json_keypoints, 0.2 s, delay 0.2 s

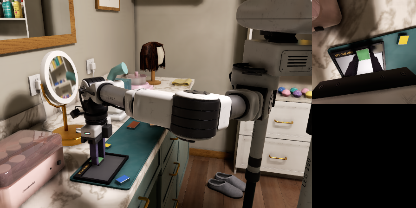R 713 -24 28, 1 0 -100, -36 -93 0, 35. Camera 612 736 444, -10 -95 -30, -99 10 1
{"arm": {"points": [712.0, -23.4, 147.6, 722.5, 2.0, 27.6, 703.1, -49.0, 27.6]}}

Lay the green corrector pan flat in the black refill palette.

{"arm": {"points": [711.8, -23.5, 147.1, 725.0, 8.8, 27.1, 700.4, -56.2, 27.0]}}
